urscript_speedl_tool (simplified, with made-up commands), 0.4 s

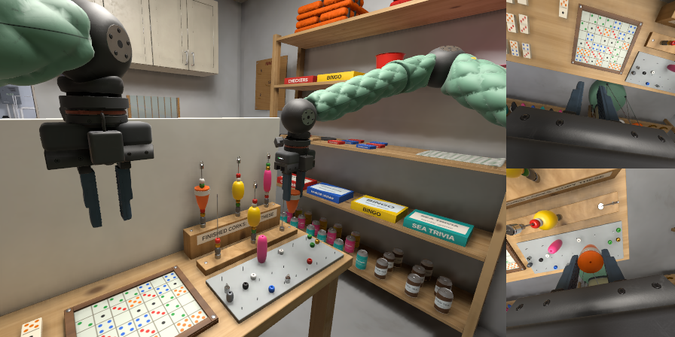R 115 226 616, 0 100 0, 77 0 64, 39. L -189 144 299, 0 100 0, 77 0 63, 24. Camera 401, 1 25 97, 100 -3 0

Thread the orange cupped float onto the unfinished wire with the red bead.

right: speedl(in_tool([0.045, -0.117, -0.197, 0.00, 0.00, 0.00]), a=5)
right: rq_move(170)
left: speedl(in_tool([0.001, 0.000, 0.001, 0.00, 0.00, 0.00]), a=5)
left: rq_move(199)
